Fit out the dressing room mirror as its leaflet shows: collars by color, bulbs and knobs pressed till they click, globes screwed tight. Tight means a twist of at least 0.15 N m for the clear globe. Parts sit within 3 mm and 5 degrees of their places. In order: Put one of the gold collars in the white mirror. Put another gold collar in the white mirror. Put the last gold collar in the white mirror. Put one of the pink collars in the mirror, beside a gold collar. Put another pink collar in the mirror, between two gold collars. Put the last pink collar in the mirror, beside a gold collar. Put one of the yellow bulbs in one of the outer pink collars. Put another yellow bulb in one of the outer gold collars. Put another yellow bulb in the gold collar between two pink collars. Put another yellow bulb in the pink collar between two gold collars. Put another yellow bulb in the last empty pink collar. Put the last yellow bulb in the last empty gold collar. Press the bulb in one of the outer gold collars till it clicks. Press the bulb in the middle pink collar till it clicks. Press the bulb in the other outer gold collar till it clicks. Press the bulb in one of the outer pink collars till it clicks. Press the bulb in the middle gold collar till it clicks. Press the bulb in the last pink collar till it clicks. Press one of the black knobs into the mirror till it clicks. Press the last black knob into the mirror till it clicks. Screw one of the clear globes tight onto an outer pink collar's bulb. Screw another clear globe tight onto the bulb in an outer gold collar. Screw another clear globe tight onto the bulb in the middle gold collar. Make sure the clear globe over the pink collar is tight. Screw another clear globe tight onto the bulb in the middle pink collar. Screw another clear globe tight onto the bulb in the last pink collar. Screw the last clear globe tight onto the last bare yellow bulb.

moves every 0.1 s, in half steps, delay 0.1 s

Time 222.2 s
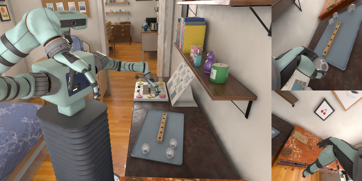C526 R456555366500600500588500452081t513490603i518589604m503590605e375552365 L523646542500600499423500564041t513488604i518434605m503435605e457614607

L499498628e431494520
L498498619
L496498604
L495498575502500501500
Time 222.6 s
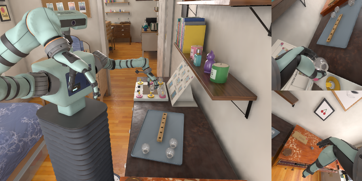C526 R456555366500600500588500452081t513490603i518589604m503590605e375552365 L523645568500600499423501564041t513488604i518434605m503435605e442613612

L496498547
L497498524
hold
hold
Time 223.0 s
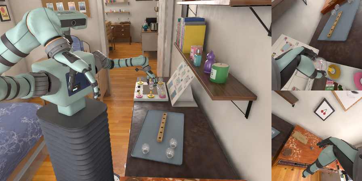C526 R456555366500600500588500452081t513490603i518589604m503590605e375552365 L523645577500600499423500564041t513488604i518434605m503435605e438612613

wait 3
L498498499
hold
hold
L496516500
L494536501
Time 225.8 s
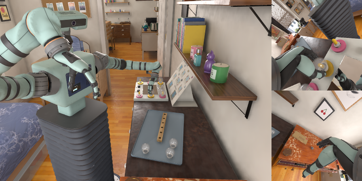C526 R456555366500600500588500452081t513490603i518589604m503590605e375552365 L522660577500600500537500593043t513489604i517433606m503434605e462611606

L499492502t501502500i500498500m500498500
L501482503500494500500t501502500i500497500m500498500e499498502
L503474507500488500500t500505500i500494500m500494500
L506478516500484500500i500494500m500493500
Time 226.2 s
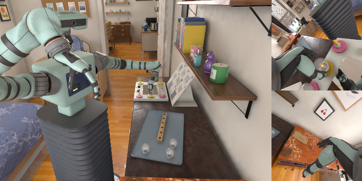C526 R456555366500600500588500452081t513490603i518589604m503590605e375552365 L522658578500600500534500594048t514491604i517430606m503431605e462611606

L508484524500484500500t499504500
L490490520500484500500i500499500m501498500
L469496516500484500500
L464498520500486500500i500503500m501502500
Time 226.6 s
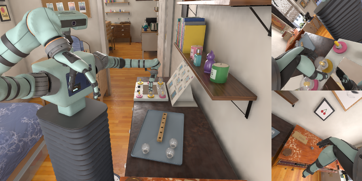C526 R456555366500600500588500452081t513490603i518589604m503590605e375552365 L523655582499600500524500597058t513495604i517424606m503424605e460609608

L468500525500486500500m501504500
L478500527500484500500m501507500
L493500529500484500500m500508500
L509500527500484500500m499509499
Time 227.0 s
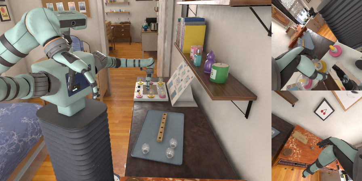C526 R456555366500600500588500452081t513490603i518589604m503590605e375552365 L517655586500600500512500599060t513495604i517426606m504421605e451609611

L522500521502484501500m498510499
L532500513502484501500m498507499
L535500505500484500500m498503500
L532498494501484498500m499498501
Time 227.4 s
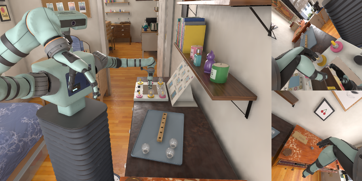C526 R456555366500600500588500452081t513490603i518589604m503590605e376552365 L521655591499600499499501600054t513495604i518428606m504431604e452609611

L526498486501484498500m499496501
L517500480501484498500i500496500m500495501
L509500475501484498500i500493499m500497500
L494500472500484500500i501491499
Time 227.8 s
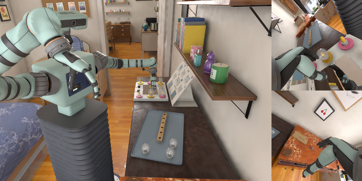C526 R456555366500600500588500452081t513490603i518589604m503590605e376552365 L527655588500600500487500599053t513495604i517433605m503427605e455610609

L481500471500484500500i501490499
L466500471500486500500i502491500
L457500478500486500500i502496500
L454500487500486500500e447514504
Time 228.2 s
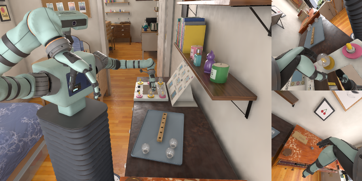C526 R456555366500600500588500452081t513490603i518589604m503590605e375552365 L523656582499600500475500597059t513495604i517422605m503426605e449612610

L456496495500484500500i501503501
L462498504500484500500i500505501m501504500
L466500512500486500500
L477500521499486502500m501508500
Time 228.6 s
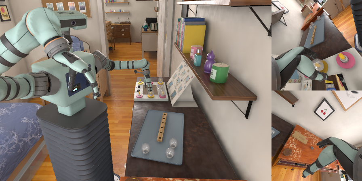C526 R456555366500600500588500452081t513490603i518589604m503590605e375552365 L515656581500600500464500593061t513495604i518424605m503420605e438614612

L487500527499484502500m500509500
L502500530500484500500m499511500
L516500531500484500500m498511500
L526500526502484501500m498505500
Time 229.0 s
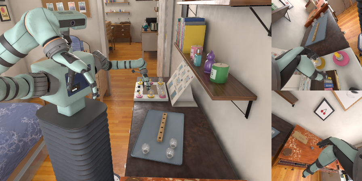C526 R455555366500600500588500452081t513490603i518589604m503590605e375552365 L513655586500600499454501589055t513495604i518426606m506429605e433614612

L531500518502484501500m498500500
L531500508500484500500m499496500
L528500497501484498500m499495500
L521502485503484499500i499495499
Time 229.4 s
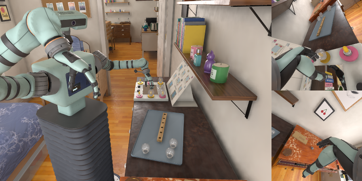C526 R456555366500600500588500452081t513490603i518589604m503590605e376552365 L519656590499600499443500582053t513495604i518431606m504430605e436614612

L515502476500484500500i499493499
L503500469500484500500i500490500m500499500
L490500463500484500500i501489500
L478500460500486500500i502493500
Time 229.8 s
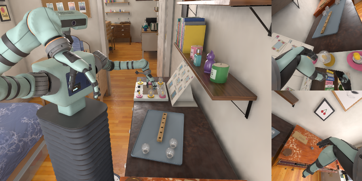C526 R456555367500600500588500452081t513490603i518589604m503590605e375552365 L522656586500600500434500575056t513495604i515428605m503427605e437615611

L473498464500486500500i502497500
L493504477500486500500i502501500
L516512486500486500500i501504500e511520490
L517518492i500505500e514520490
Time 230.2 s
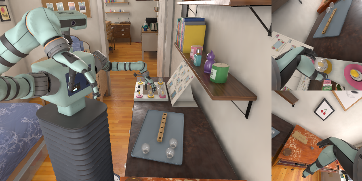C526 R456555366500600500588500452081t513490603i518589604m503590605e375552365 L520658578500600500425500566059t513495604i518422605m503426605e433616611

L509520496
L503510499
L498500499
hold
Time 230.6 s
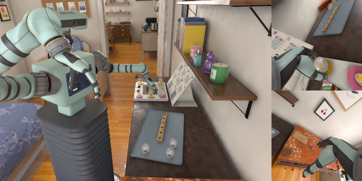C526 R456555366500600500588500452081t513490603i518589604m503590605e376552365 L522661578499600500424500565057t513495604i518426605m503426605e435619609

hold
Lt500497500i500504500m500503500
L497496501500502500500t500495500i500507500m500505500
Lt500495500m500505500
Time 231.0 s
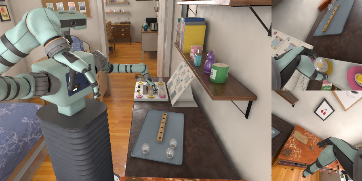C526 R456555366500600500588500452081t513490603i518589604m503590605e375552365 L522661577500600500424500565054t513494604i518428605m503428605e435619609

Lt500495500i500506500m500505500
Lt500495500i500505500m500505500
Lt500495500i500500501m500505500
Lt499500500m500501500
L497498501500502500500t500495500i500504500m500501500
L497498501500516500500t501488499i500509499m500503499
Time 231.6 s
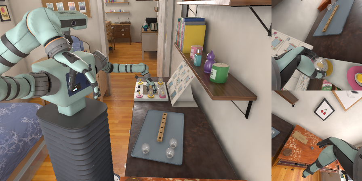C526 R456555366500600500588500452081t513490603i518589604m503590605e375552365 L522661577500600500424500565044t513489604i518432606m503433605e435619610

L499498502500532500500t501483497i500511498m500506498
L499496502500538500500
L497496501500538500500t500484497i500512498m501507499
L497496501500538500500t499484497
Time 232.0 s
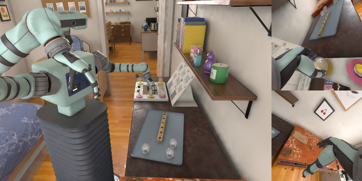C526 R456555366500600500588500452081t513490603i518589604m503590605e375552365 L522661578499600500439500579041t514487604i518434605m503434605e439618610

L497496501500536500500t498484497
L496496500500528500500t496484497
L496496500500520500500
L496496500500514500500
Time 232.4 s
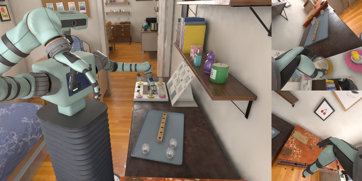C526 R457555366500600500588500452081t513490603i518589604m503590605e375552365 L523661578499600500458500591040t517487604i517433605m503435605e444616610

L496496500500494500500t493484497i500513498
hold
hold
Lt493484497
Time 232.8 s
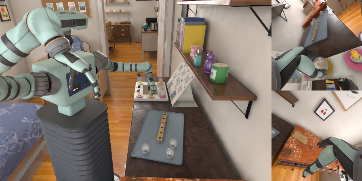C526 R456555366500600500588500452081t513490603i518589604m503590605e375552365 L522661578500600500460500592040t516487604i517434605m503435605e444616610

hold
L497496501500498500500t496492499i500506499m501503499
L497496501500494500500t501500500i500499500m500500501
L497496501501492498500t500501500m500499500
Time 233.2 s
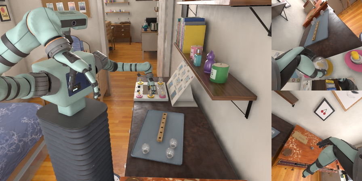C526 R456555366500600500588500452081t513490603i518589604m503590605e375552365 L523661578499600500458500591041t516487605i517433605m503434605e444616610

L497496501500494500500t500502500i500499500m500498500
L497496501500496500500t500502500i500498500m500498499
L498498499500496500500t500503500i500497500m500497500
L498496499t499508500i500491500m500491500
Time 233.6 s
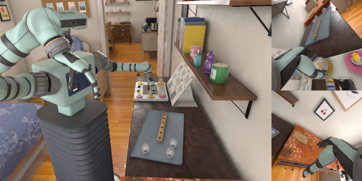C526 R456555366500600500588500452081t513490603i518589604m503590605e375552365 L522661578500600500454500589046t516489605i517431605m502432605e443616610

L497490501t497508500i500493500m501492500
L497482501
L498470499i501499500
L506452499500496500500
